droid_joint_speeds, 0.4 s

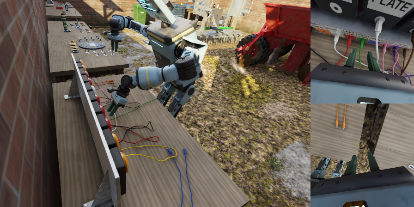R joints 135 74 -97 129 -81 92 -149, 385 -323 226, 8 2 -100, 42 -91 1, 32. L joints 126 53 -122 101 -121 46 -115, 611 320 85, 55 0 -83, -1 -100 0, 32. Torso joints 425. Base. Camera 787 1077 686, -43 -70 -57, -88 47 9

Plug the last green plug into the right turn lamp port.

[-0.03, 0.00, 0.02, 0.00, -0.01, 0.00, 0.00, 0.71, 0.44, 0.32, 0.05, 0.71, 0.45, 0.59, 0.02, 0.71, 0.003, 0.000, 0.000, 0.000]
